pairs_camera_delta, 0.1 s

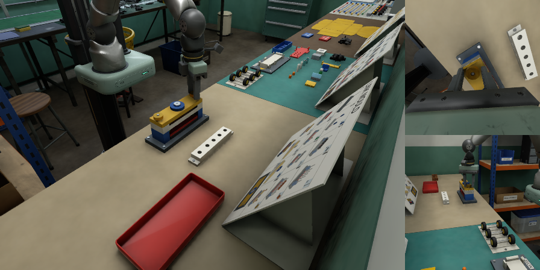R -30 -146 830, 0 78 63, 43 57 -70, 38. Camera 516, 0 -78 -63

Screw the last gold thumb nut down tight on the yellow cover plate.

position x=+0 y=+0 z=+0 rotation rx=+0.0 ry=-20.7 rz=-16.6
